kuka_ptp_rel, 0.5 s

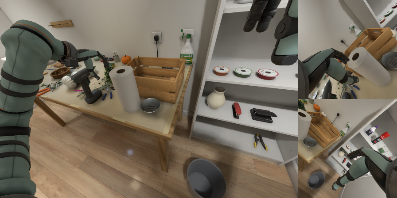R joints 152 52 -68 102 -124 132 -143, 405 -15 418, 0 0 -100, 100 0 0, 81, tips 13 -10 103, 18 89 104, 3 90 105. L joints 40 79 23 117 105 -110 66, 524 392 271, 26 0 -97, -97 0 -26, 53, tips 13 -6 104, 18 -72 106, 4 -73 105. Torso joints 114. Camera 241 40 459, 65 37 -67, 39 -91 -13

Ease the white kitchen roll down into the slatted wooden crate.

R: PTP_REL {A1 -0.03, A2 -0.07, A3 0.03, A4 0.10, A5 0.00, A6 0.01, A7 0.15}
L: PTP_REL {A1 11.34, A2 -1.35, A3 -13.96, A4 -3.84, A5 -5.46, A6 2.66, A7 0.61}
